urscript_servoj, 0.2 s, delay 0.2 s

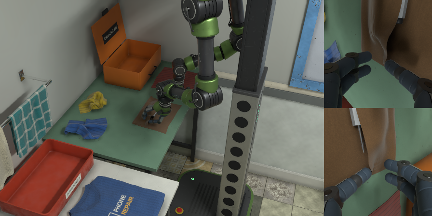R joints -25 -22 92 0 -70 25, 361 -131 44, 66 1 -75, 75 0 66, 19, tips 0 -19 146, 12 18 146, -12 18 147. L joints -37 -18 89 -1 -71 38, 361 77 44, 66 0 -76, -76 0 -66, 19, tips 0 19 146, 12 -18 146, -12 -18 147. Torso joints 829. Base. Camera -278 1647 1401, 27 -75 -60, -94 -34 1
servoj([-0.4418, -0.3764, 1.6081, -0.0066, -1.2147, 0.4365]) # right
rq_move(216) # right
set_thumb([0.000, -0.019, 0.146]) # right
set_index([0.012, 0.018, 0.146]) # right
set_middle([-0.012, 0.018, 0.147]) # right
servoj([-0.6543, -0.3060, 1.5592, -0.0120, -1.2397, 0.6604]) # left
rq_move(216) # left
set_thumb([0.000, 0.019, 0.146]) # left
set_index([0.012, -0.018, 0.146]) # left
set_middle([-0.012, -0.018, 0.147]) # left
set_torso([0.829])
set_base([0.000, 0.000, 0.0000])

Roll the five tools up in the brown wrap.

servoj([-0.4524, -0.4080, 1.6917, 0.0302, -1.3472, 0.4369]) # right
rq_move(207) # right
set_thumb([0.000, -0.021, 0.146]) # right
set_index([0.012, 0.020, 0.146]) # right
set_middle([-0.012, 0.020, 0.147]) # right
servoj([-0.6664, -0.3351, 1.6396, 0.0428, -1.3603, 0.6559]) # left
rq_move(207) # left
set_thumb([0.000, 0.021, 0.146]) # left
set_index([0.012, -0.020, 0.146]) # left
set_middle([-0.012, -0.020, 0.147]) # left
